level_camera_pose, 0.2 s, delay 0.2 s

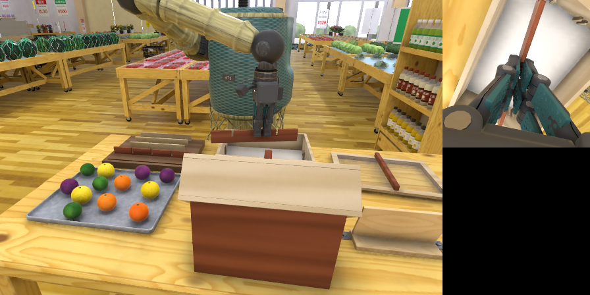R 120 295 757, -1 100 0, -9 0 100, 4. Base. Camera 423, 0 42 91, 100 0 0
R530574439499600500491500600004 B500500500

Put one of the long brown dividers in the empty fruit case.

R538576439500600499490501599000
